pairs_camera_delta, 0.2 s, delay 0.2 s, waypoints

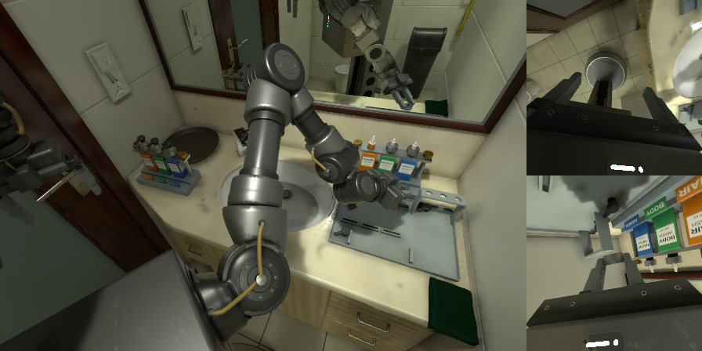R 389 38 702, 84 4 55, -41 -63 67, 33. L -393 53 488, 9 70 71, 84 -44 33, 110. Base. Camera 690, -9 -70 -71

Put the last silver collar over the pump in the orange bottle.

R: position x=-35 y=-111 z=+30 rotation rx=-0.4 ry=-1.4 rz=-0.8 grip=-5 | L: position x=+0 y=+0 z=-1 rotation rx=+0.1 ry=+0.0 rz=+0.0 | base forward=+0 left=+0 turn_left=+0.0
